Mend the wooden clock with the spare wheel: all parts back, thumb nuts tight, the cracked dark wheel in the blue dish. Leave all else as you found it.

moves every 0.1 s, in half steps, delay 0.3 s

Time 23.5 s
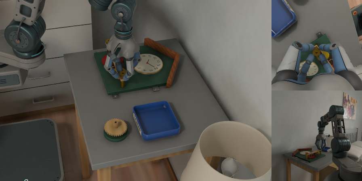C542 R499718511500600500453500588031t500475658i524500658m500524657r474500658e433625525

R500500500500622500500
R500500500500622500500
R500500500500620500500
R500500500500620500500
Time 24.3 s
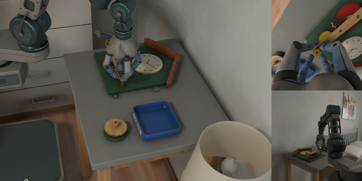C542 R499718511500600500598500520033t500474658i526500658m500526657r474500658e435625532

R500500500500622500500
R500500500500622500500
R500500500500620500500
R500500500500620500500
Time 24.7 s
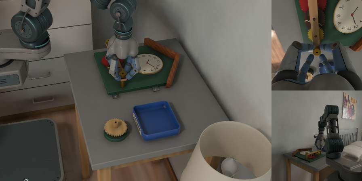C542 R499718511500600500577500436033t500474658i526500658m500526657r474500658e436626536

R500500500500622500500
R500500500500622500500
R500500500500620500500
R500498500500620500500
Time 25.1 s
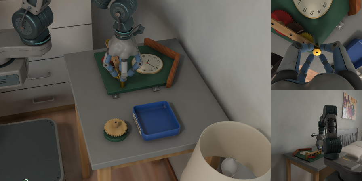C542 R499718511500600500499500400033t500474658i526500658m500526657r474500658e437627538

R500498500500622500500
R500500500500622500500
R500500500500614500500t500505500i494500500m500495500r505500500
R500500500499578501500
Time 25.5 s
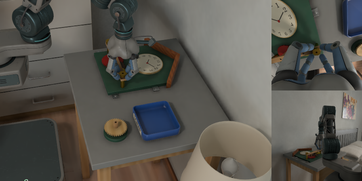C542 R499718511500600500422500438033t500474658i526500658m500526657r474500658e438627541

R500500500499540501500t500505500i494500500r505500500
R500500500499516499500t500501500i494500500m500495500r505500500
R500500500i499500500m500495500r501500500
Rt500504499i496500498m500497499r504500498
